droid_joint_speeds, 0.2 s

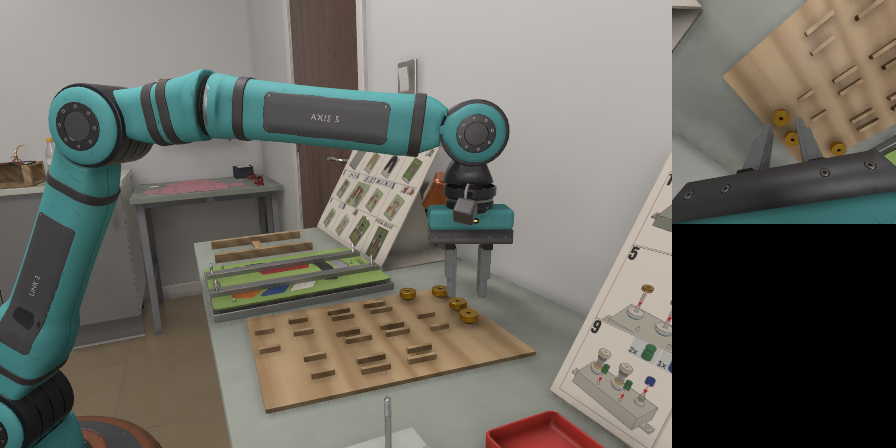R joints 48 23 74 0 82 -93, 622 -613 60, -1 0 -100, -71 70 1, 32. Camera 112 -980 310, 58 78 -24, 79 -61 -4

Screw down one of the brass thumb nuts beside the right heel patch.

[0.00, 0.01, -0.01, 0.01, 0.02, -0.03, 0.71]
